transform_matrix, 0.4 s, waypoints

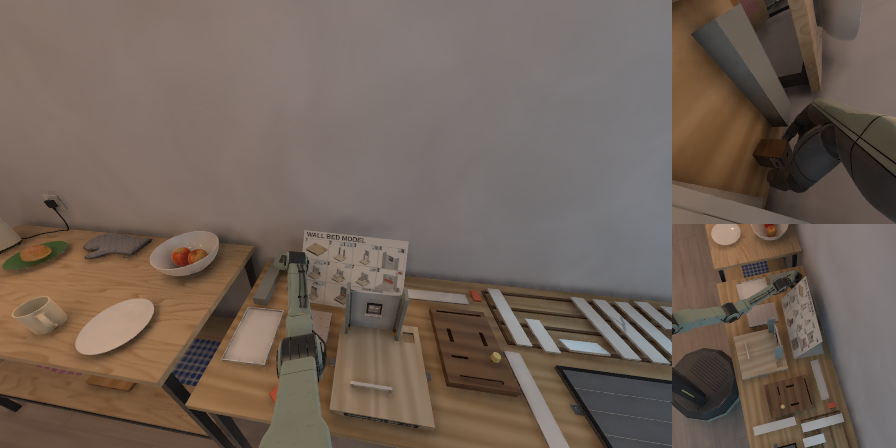R 871 -248 50, 35 -50 -79, 81 58 -1, 33, tips 20 20 149, 20 92 150, 8 52 90, -14 48 80. Base. Head -30 33. Camera 108 -45 796, 73 -41 -55, -50 -87 0
matrix: -0.463 0.815 0.349 0.871 0.641 0.580 -0.503 -0.248 -0.612 -0.009 -0.791 0.050; gripper: 0.033; thumb: 0.020 0.020 0.149; index: 0.020 0.092 0.150; middle: 0.008 0.052 0.090; ring: -0.014 0.048 0.080
base: 0.000 0.000 0.000
head: -0.518 0.578

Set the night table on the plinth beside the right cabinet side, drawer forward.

matrix: -0.463 0.813 0.353 0.870 0.639 0.582 -0.503 -0.248 -0.614 -0.007 -0.789 0.049; gripper: 0.030; thumb: 0.020 0.023 0.149; index: 0.020 0.089 0.150; middle: 0.007 0.052 0.089
